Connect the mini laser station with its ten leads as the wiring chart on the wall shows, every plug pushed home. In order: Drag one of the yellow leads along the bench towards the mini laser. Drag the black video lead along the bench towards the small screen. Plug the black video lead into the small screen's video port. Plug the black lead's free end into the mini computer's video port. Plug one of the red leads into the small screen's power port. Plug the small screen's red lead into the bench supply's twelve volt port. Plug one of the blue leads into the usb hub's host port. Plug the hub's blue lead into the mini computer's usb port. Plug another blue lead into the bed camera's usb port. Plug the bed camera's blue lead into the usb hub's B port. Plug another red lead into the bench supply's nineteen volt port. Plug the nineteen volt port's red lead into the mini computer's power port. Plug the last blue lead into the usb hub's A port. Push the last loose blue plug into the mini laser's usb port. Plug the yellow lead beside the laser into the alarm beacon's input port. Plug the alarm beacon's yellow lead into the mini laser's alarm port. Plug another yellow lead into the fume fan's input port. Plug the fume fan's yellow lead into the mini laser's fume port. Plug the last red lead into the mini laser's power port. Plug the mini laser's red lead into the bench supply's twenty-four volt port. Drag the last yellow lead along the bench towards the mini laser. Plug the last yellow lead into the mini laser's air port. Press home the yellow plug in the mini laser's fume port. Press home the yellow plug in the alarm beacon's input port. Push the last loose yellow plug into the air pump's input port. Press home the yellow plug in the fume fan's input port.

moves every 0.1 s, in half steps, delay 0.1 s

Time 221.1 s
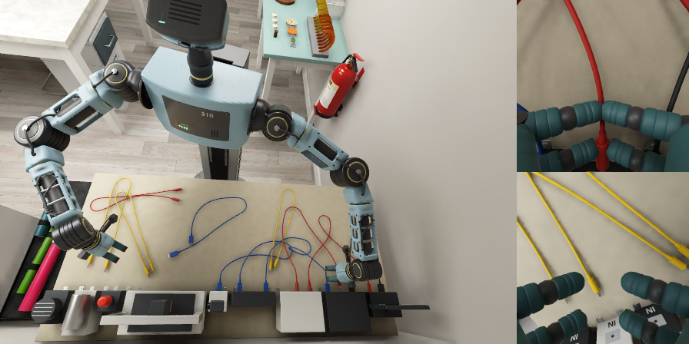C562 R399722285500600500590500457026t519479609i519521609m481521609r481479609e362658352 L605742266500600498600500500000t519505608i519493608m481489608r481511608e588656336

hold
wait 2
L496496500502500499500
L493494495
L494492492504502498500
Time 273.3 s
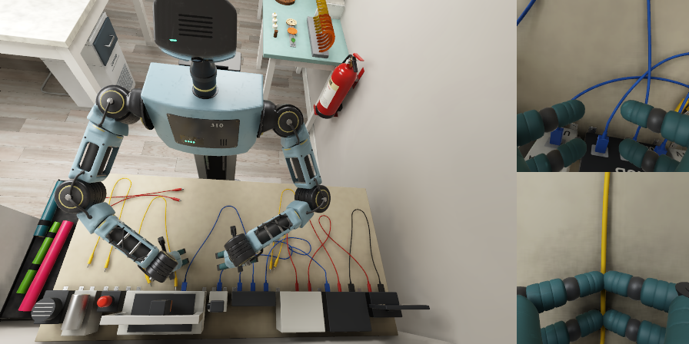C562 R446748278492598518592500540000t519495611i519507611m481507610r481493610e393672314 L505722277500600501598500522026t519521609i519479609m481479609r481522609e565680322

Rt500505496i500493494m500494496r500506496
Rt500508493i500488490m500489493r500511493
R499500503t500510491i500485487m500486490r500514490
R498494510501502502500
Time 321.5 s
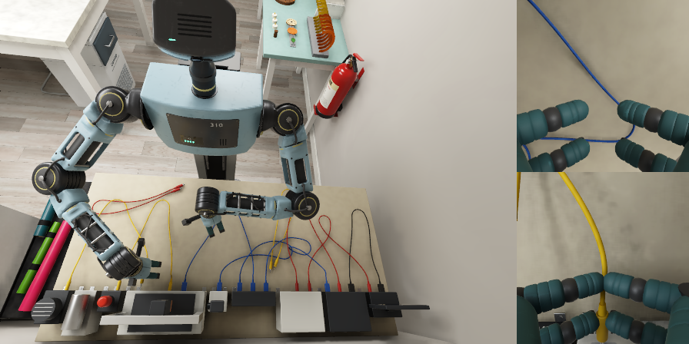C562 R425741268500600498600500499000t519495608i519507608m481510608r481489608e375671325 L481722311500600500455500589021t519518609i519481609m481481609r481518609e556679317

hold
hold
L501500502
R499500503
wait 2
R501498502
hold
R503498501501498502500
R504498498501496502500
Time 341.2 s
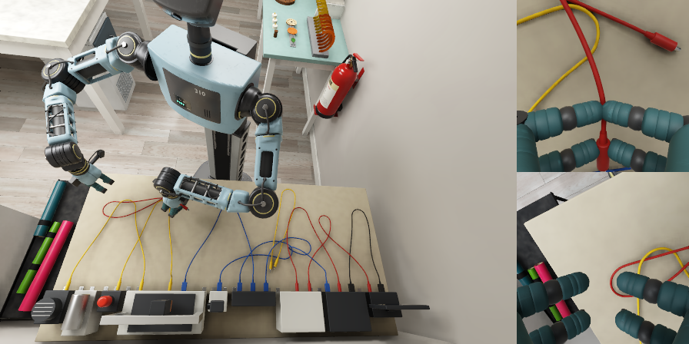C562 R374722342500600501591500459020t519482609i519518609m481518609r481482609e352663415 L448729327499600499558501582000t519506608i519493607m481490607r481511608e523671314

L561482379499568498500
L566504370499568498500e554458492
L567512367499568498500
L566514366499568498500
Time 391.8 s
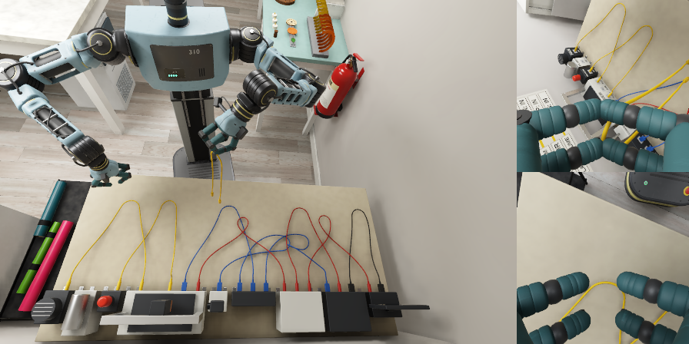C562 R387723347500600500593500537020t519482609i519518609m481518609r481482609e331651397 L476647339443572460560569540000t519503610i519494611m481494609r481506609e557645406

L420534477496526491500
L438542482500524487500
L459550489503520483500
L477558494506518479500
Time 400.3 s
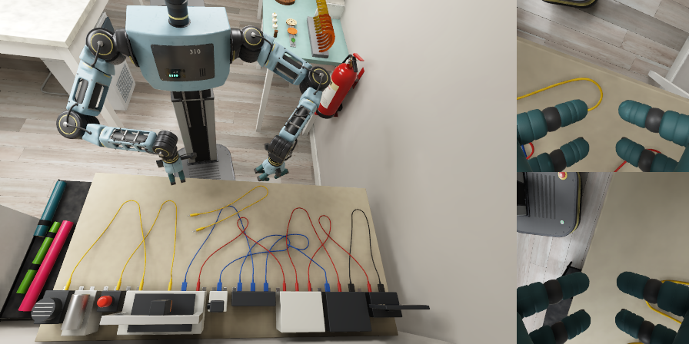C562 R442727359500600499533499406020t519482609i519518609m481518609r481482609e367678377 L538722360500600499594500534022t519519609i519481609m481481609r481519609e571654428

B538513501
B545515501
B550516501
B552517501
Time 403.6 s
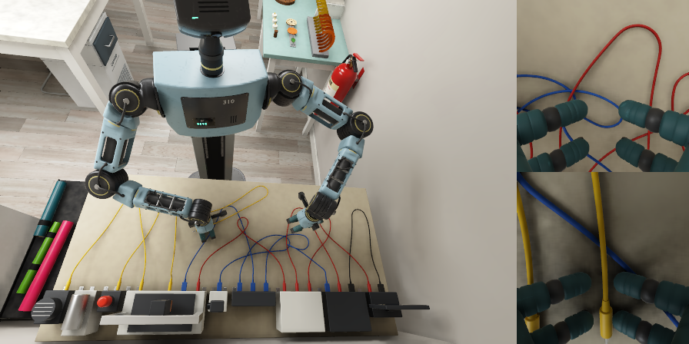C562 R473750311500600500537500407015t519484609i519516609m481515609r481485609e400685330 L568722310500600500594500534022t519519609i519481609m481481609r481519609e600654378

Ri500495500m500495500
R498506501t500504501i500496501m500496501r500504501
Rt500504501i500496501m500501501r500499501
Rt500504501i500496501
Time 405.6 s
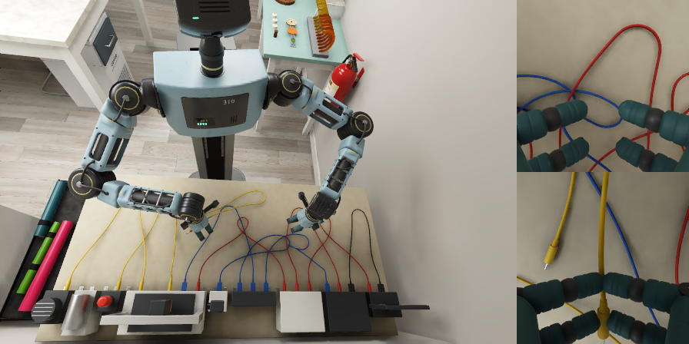C562 R467726305500600499569499428000t519494608i519507608m481510608r481490608e394676325 L568722310500600500594500534022t519519609i519481609m481481609r481519609e601654378

R390508393499416503500
R390518393498418501500
R400524400498422501500
R412528407496430502500
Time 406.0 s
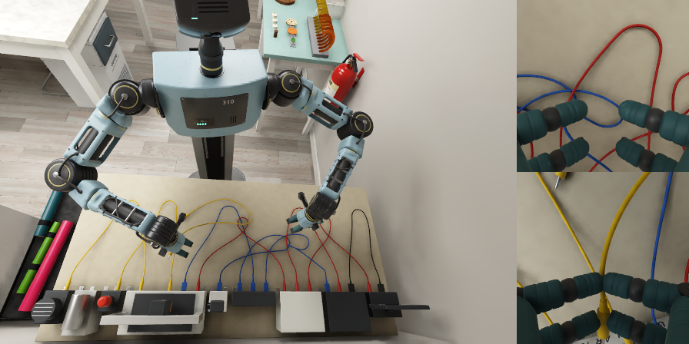C562 R447728284500600499597500476000t519494608i519507608m481510608r481490608e383666327 L568722310500600500594500534022t519519609i519481609m481481609r481519609e601654379

R435542418496450502500
R453554427496470502500
R475558443
R488550461
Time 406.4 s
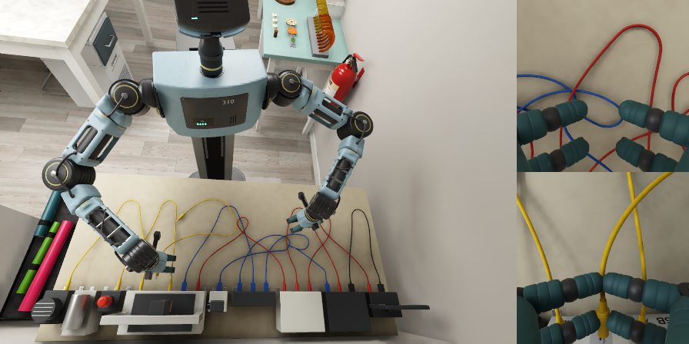C562 R437737270500600499600500499000t519494608i519507608m481510608r481490608e385667325 L568722310500600500594500534022t519519609i519481609m481481609r481519609e601654379

R497532479
hold
hold
hold
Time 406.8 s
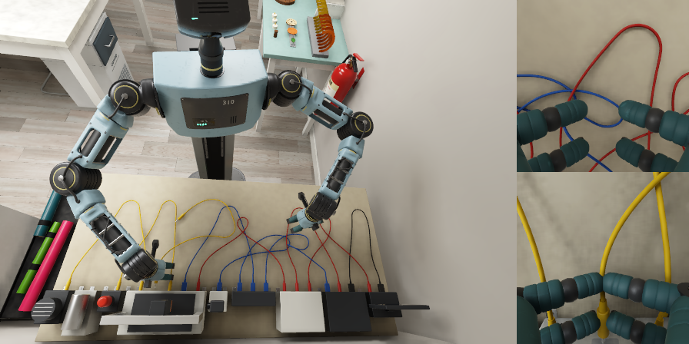C562 R437741267500600498600500499000t519494608i519507608m481510608r481490608e388668325 L568722310500600500594500534022t519519609i519481609m481481609r481519609e601654379

hold
hold
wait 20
R500500500
R501500497496500500500
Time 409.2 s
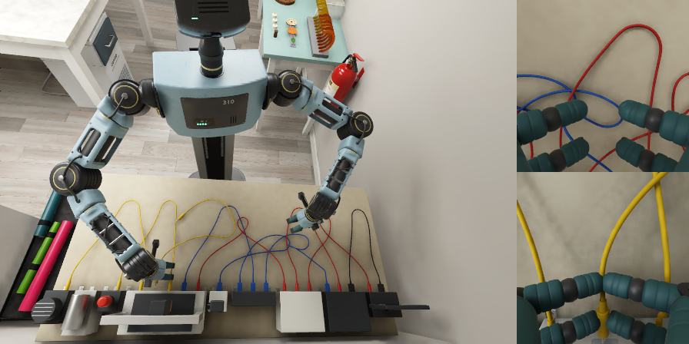C562 R437741267500600498600500499000t519494608i519506608m481510608r481490608e387668325 L568722310500600500594500534022t519519609i519481609m481481609r481519609e601654379

R503502496493500499500
R502502495
R501500493496500500500
R500500491
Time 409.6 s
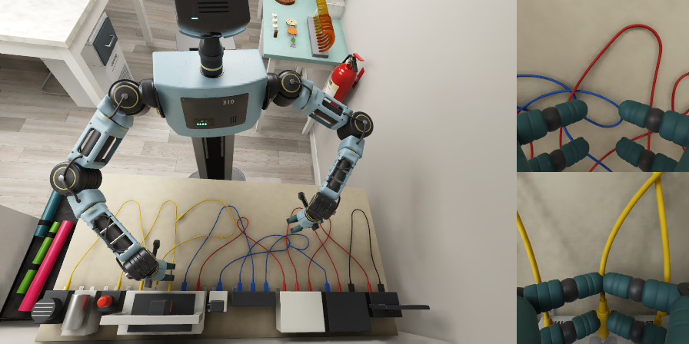C562 R438741266500600495600500499000t519494608i519506608m481510608r481490608e387669325 L568722310500600500594500534022t519519609i519481609m481481609r481519609e601654379

R499500489
R499500489
R499498489
R499498489
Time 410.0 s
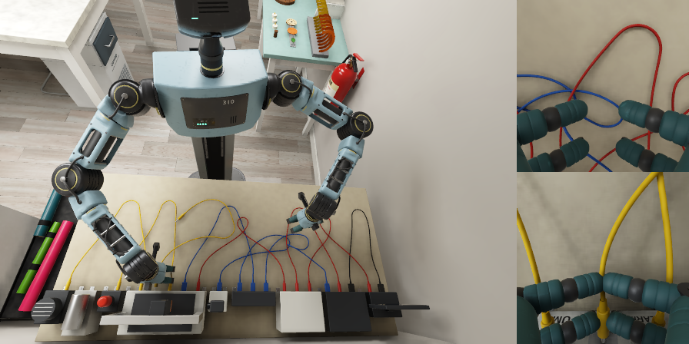C562 R438742264500600494600500499000t519494608i519506608m481510608r481490608e389669324 L568722310500600500594500534022t519519609i519481609m481481609r481519609e601654379

R500498487
R499500485
R498500483
R498498483e512492488
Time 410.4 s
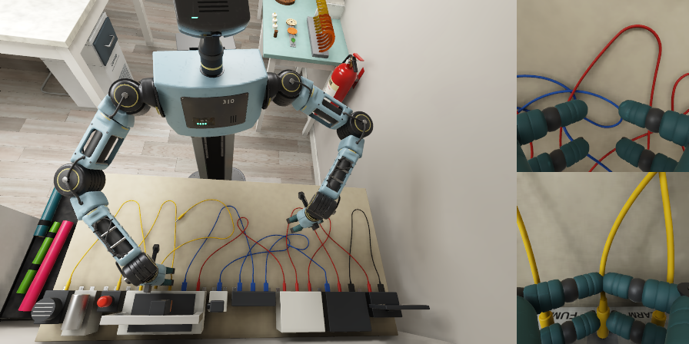C562 R438742263500600494600500499000t519494608i519506608m481510607r481490608e390669323 L568722311500600500594500534022t519519609i519481609m481481609r481519609e600654378

R499498480
R500498478
R499502498t500504497i500494496m500495498r500506497
Rt500502499i500497498m500499500r500502500
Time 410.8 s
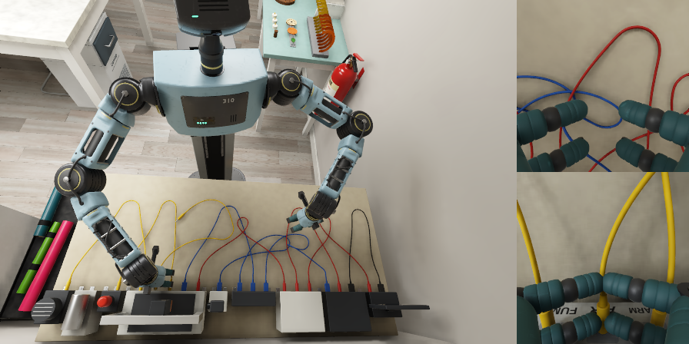C562 R438741261500600494600500499000t519494608i519506608m481509607r481491607e391668322 L568722311500600500594500534022t519519609i519481609m481481609r481519609e600654378

hold
hold
R499500503m500498500
hold
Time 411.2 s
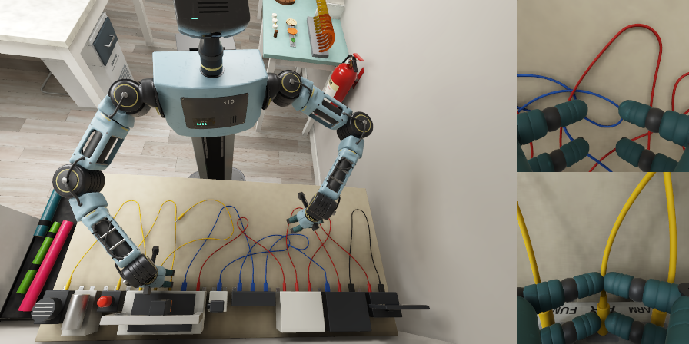C562 R438741261500600494600500499000t519494609i519507609m481509607r481491607e390668322 L568722310500600500594500534022t519519609i519481609m481481609r481519609e601654378

R498500501500500500500
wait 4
Rt500502499i500497498
R499502503t500498499i500500499m500501500r500499500
R499502503502500499500t500493500i500505500m500504501r500496501
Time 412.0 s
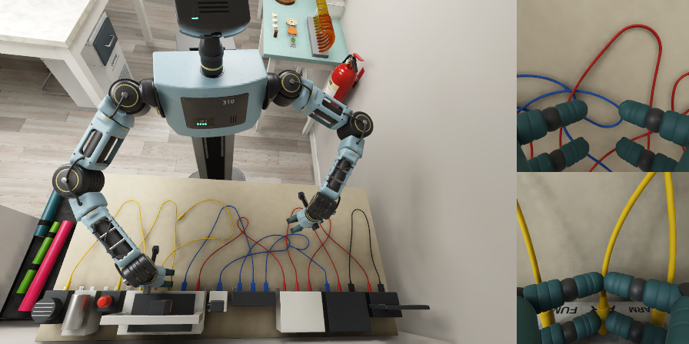C562 R438741261500600493600500499000t519493609i519508609m481509607r481491607e390668323 L568722310500600500594500534022t519519609i519481609m481481609r481519609e601654378

Rt500492500i500507500m500505502r500495502
Rt500493500m500505502r500495502
Rt500497500m500504502r500496502
Rm500502500r500498500
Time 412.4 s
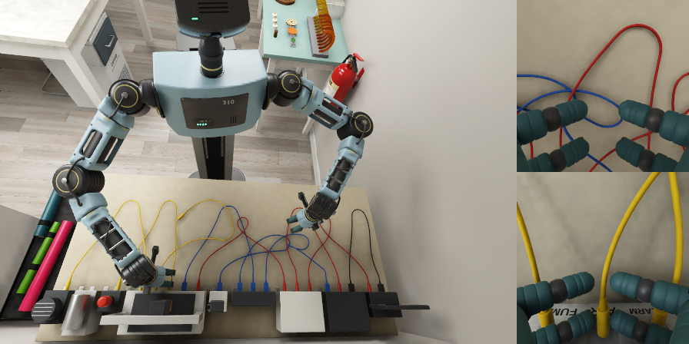C562 R437742261500600494600500499013t519485609i519514609m481515609r481485609e390668323 L568722310500600500594500534022t519519609i519481609m481481609r481519609e601654379

hold
Rm500499500r500501500
hold
R500500509503500501500
R500504527509500500500
R500504536513500500500
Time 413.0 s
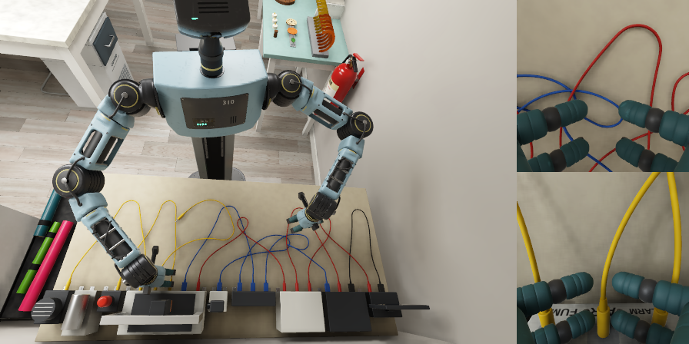C562 R438742262500600495600500499013t519485609i519515609m481514609r481486609e390668323 L568722310500600500594500534022t519519609i519481609m481481609r481519609e601654379

R499504530
hold
hold
hold
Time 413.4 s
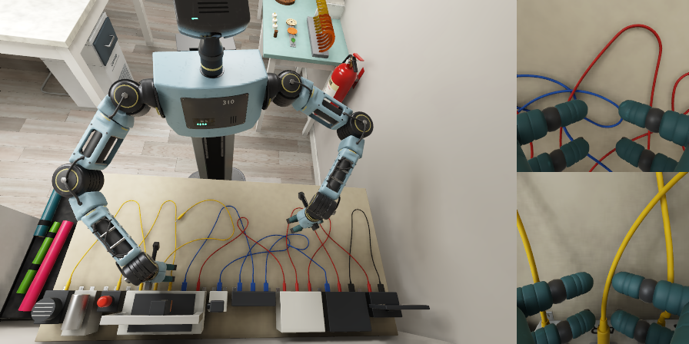C562 R437742266500600500600500499013t519485609i519515609m481514609r481486609e389668323 L568722310500600500594500534022t519519609i519481609m481481609r481519609e601654379

Rt500505500i500495500m500495500r500505500
hold
Rt500505500i500495500m500495500r500505500
Rt500505500i500495500m500495500r500505500
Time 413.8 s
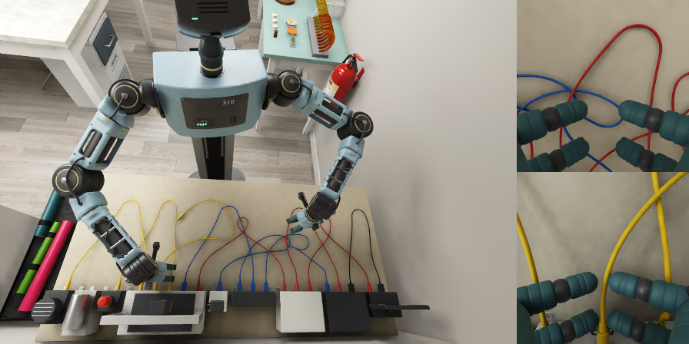C562 R438742266500600501600500499005t519490609i519511609m481510609r481490609e390668323 L568722310500600500594500534022t519519609i519481609m481481609r481519609e601654379

Rt500505500i500495500m500499500r500501500
Rt500505500i500495500
Rt500505499i500494499
Rt500503497i500494496m500494496r500506496
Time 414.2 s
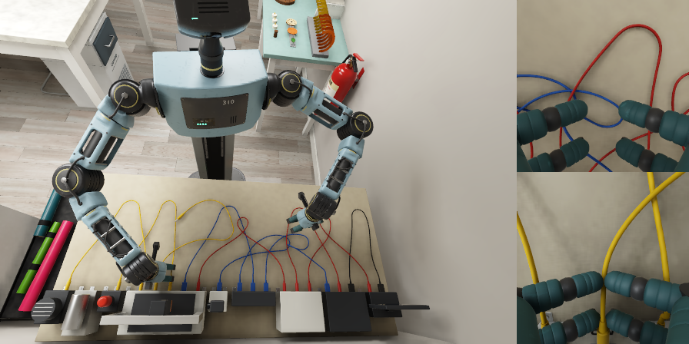C562 R438742266500600500600500499000t519493610i519509611m481510610r481490610e390668323 L568722310500600500594500534022t519519609i519481609m481481609r481519609e601654379

Rt500507494i500489491m500488492r500512492
Rt500510490i500484485m500484487r500516487
Ri500485487m500485488r500515488
hold
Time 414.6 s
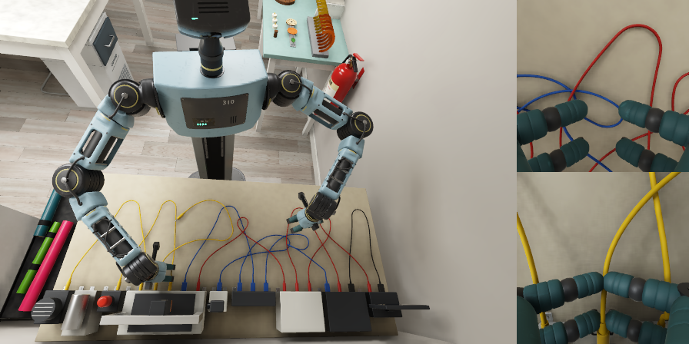C562 R438742266500600501600500499000t519494608i519507609m481508609r481492609e390668323 L568722310500600500594500534022t519519609i519481609m481481609r481519609e601654379

Rt500508493
R499498498t500508494
R500498496
R500498491
R499498489
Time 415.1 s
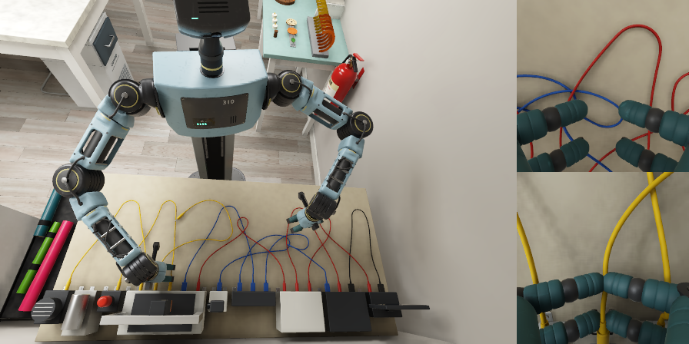C562 R438742266500600501600500499000t519495608i519507609m481508609r481492609e390668323 L568722310500600500594500534022t519519609i519481609m481481609r481519609e601654379

R497498486
R499498485
R499498485
hold
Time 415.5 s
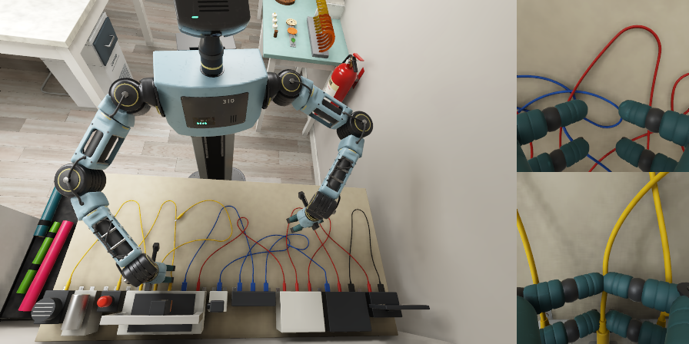C562 R438742266500600501600500499000t519495608i519507609m481508609r481492609e391668323 L568722311500600500594500534022t519519609i519481609m481481609r481519609e600654378

hold
hold
R498498496t500507494i500489490m500487489r500513489
R499498503t500500497i500496495m500494494r500506494
R499498503t500492500i500506499m500504498r500496498
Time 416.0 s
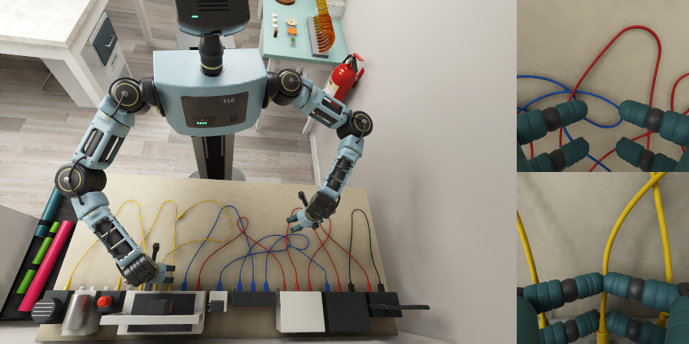C562 R438742265500600500600500499000t519495608i519507609m481508609r481492609e391669323 L568722311500600500594500534022t519519609i519481609m481481609r481519609e600654378

R499492503t500489501i500510501m500509500r500491500
R500466504t500489502i500511502m500510501r500491501
R495440509r500492501
R472424511t500498500i500503500m500503500r500497500
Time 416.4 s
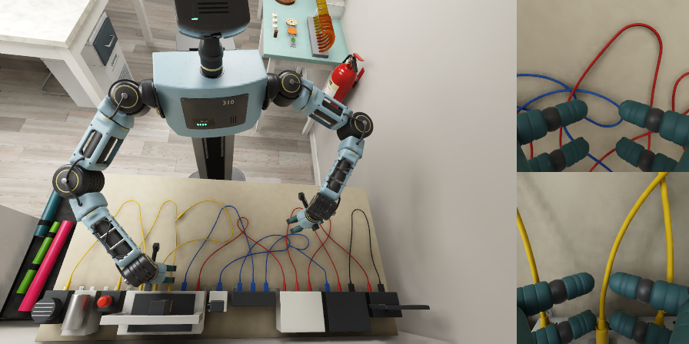C562 R438741265500600500600500499013t519485609i519514609m481515609r481485609e390668323 L568722310500600500594500534022t519519609i519481609m481481609r481519609e601654378

R446430508
R435482503t500501500m500499500r500501500
R437538499502498499500
R459568498
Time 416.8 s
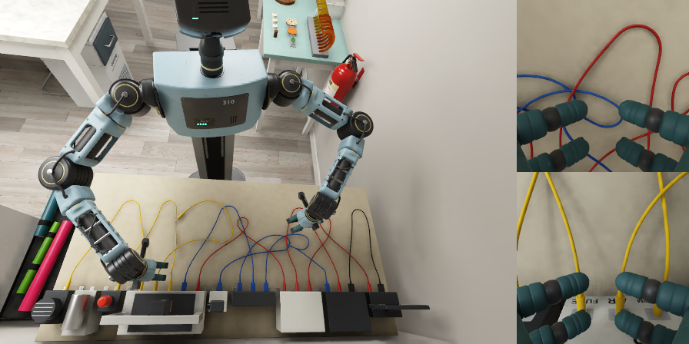C562 R431730267500600500600500499019t519482609i519517609m481518609r481482609e383663325 L568722310500600500594500534022t519519609i519481609m481481609r481519609e601654379

R479566499
R494542501
hold
hold
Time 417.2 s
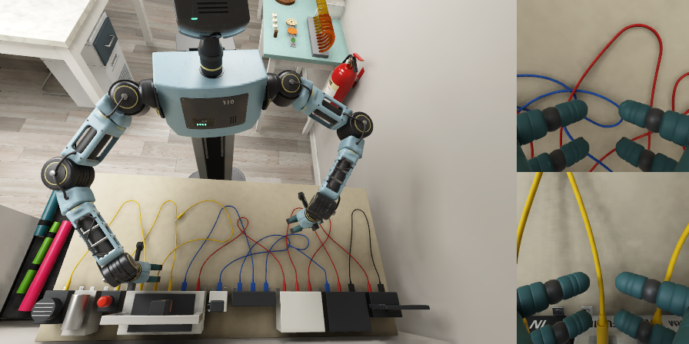C562 R426741266501600501600499500018t519483609i519517609m481517609r481483609e383666327 L568722310500600500594500534022t519519609i519481609m481481609r481519609e601654379

hold
hold
Rt500505500i500495500m500495500r500505500
hold
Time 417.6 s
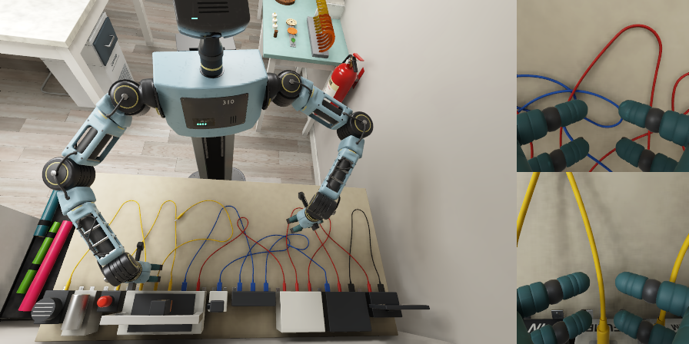C562 R425742266500600501600500500017t519484609i519517609m481516609r481484609e383667327 L568722310500600500594500534022t519519609i519481609m481481609r481519609e601654379

Rt500505500m500495500r500505500
Rt500505500i500495500m500495500r500505500
Rt500505500i500495500m500495500r500505500
Rt500505500i500495500m500495500r500505500
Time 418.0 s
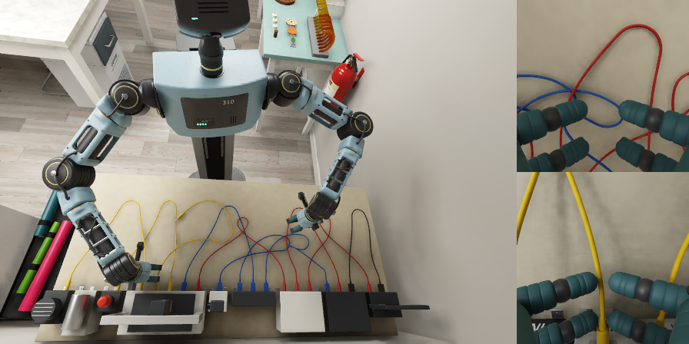C562 R425742266500600501600500500006t519489609i519511609m481511609r481489609e383667327 L568722310500600500594500534022t519519609i519481609m481481609r481519609e601654379

Rt500505500i500495500m500499500r500501500
Rt500505500i500495500m500501499r500499499
R499500503t500505500i500495500
Rt500501499i500499499m500498499r500502499
Rt500504496i500493495m500492496r500508496
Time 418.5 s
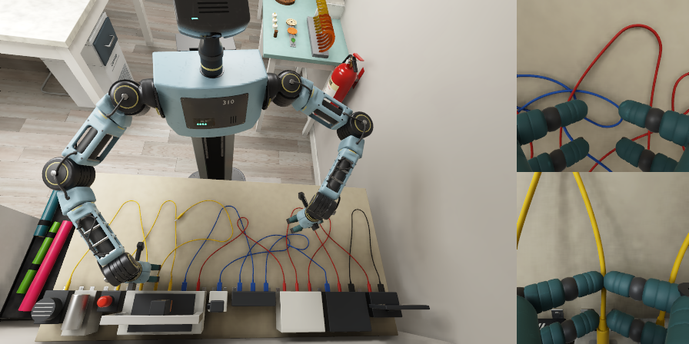C562 R425742266500600501600500500000t519494611i519508611m481511609r481489609e383667327 L568722310500600500594500534022t519519609i519481609m481481609r481519609e601654379

Rt500508492i500488489m500487492r500513492
Rt500510491i500485487m500485489r500515489
hold
R501498502
R502498499i500487489
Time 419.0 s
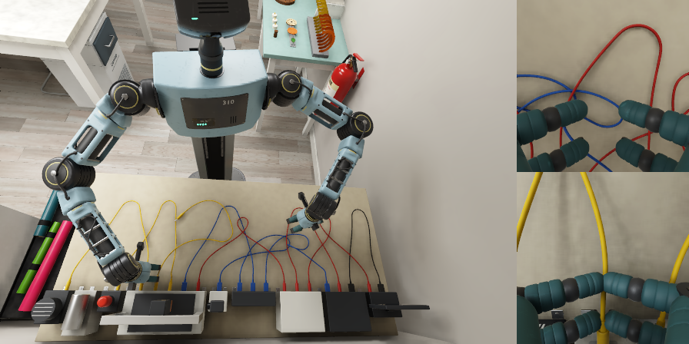C562 R425742266500600501600500500000t519495608i519506609m481508609r481492609e383667327 L568722310500600500594500534022t519519609i519481609m481481609r481519609e601654379

R500498496
R499498494
R500498491
R501498488
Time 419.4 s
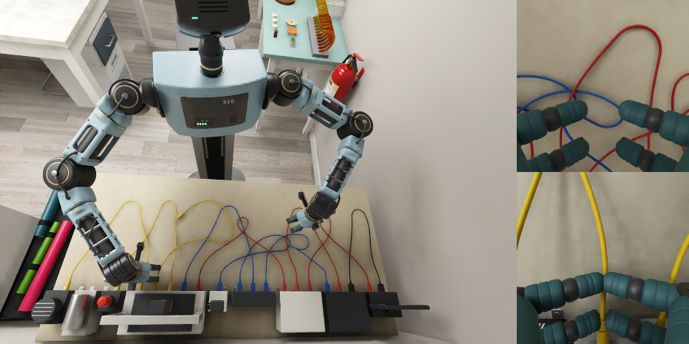C562 R425742266500600501600500500000t519495608i519506609m481508609r481492609e384667327 L568722311500600500594500534022t519519609i519481609m481481609r481519609e601654379

R500498487
hold
hold
hold
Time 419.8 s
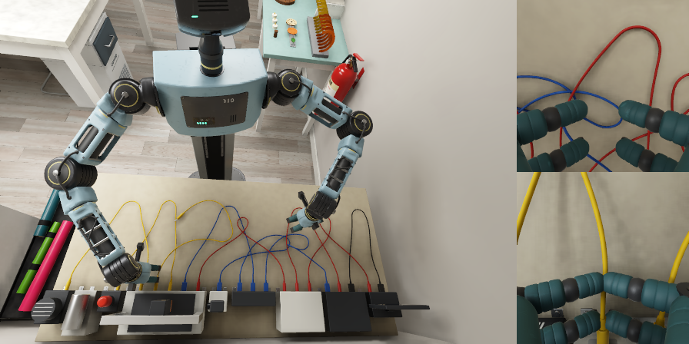C562 R426742266500600500600500500000t519495608i519506609m481508609r481492609e384667326 L568722311500600500594500534022t519519609i519481609m481481609r481519609e600654378

R500498496t500507494i500489490m500488490r500512490
R499498503t500500497i500497495m500496495r500504495
Rt500491500i500507499m500505499r500495499
R499494503t500489501i500510501m500509500r500492500
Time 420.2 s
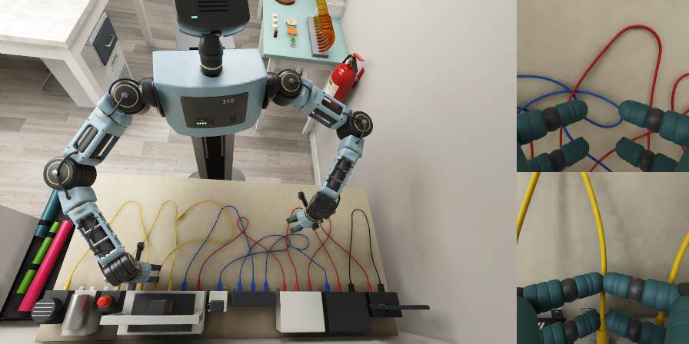C562 R426742266500600500600500500000t519493607i519507607m481509608r481490608e384667327 L568722310500600500594500534022t519519609i519481609m481481609r481519609e600654378

R501464506t500489502i500511502m500509501r500491501
R493434512
R459422511t500498500i500503500m500502500r500497500e461460515
R421436507500502500500
